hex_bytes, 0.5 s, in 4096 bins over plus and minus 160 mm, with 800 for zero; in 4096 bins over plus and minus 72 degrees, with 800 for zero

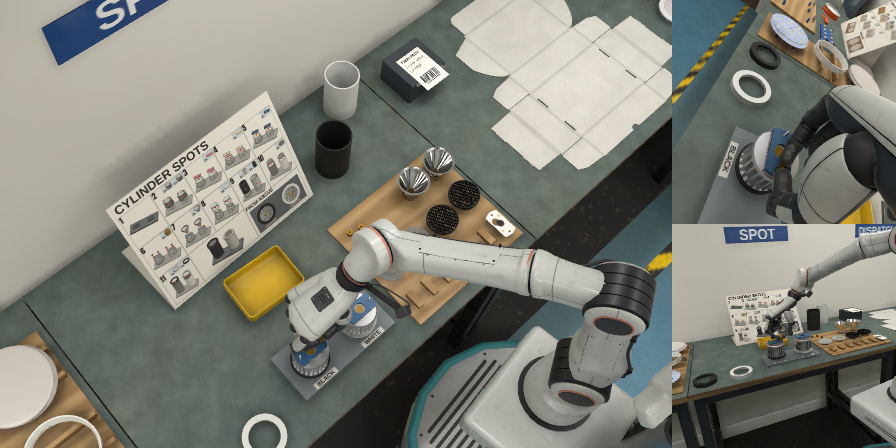R 29 1479 476, 1 100 -1, -85 0 -52, 0, tips 24 51 154, 26 79 157, 9 63 89, -14 61 80, -31 59 73. Base. Camera 1566, 4 89 45, 100 -4 0

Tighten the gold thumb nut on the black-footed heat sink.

7FB7E88057FC7FBB10FFF800800800800800800800800800800800800800800800800800800
